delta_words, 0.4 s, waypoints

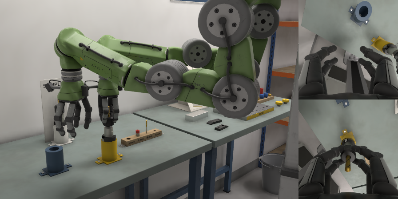R -146 343 1053, 0 100 0, -35 0 94, 16, tips 19 -16 145, 18 16 145, -18 15 145, -18 -14 145. L -225 316 879, 0 100 0, 31 0 95, 57, tips 18 37 147, 18 -37 146, -18 -36 146, -18 36 146. Base. Camera 1362, 0 25 97, 100 -1 0

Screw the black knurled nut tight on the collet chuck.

R down 1 cw 38 close 15t499518492i501474487m501476489r501526487 L right 0 tipaway 0 open 1t500500500i500500500m500500500r500500500 B500500500
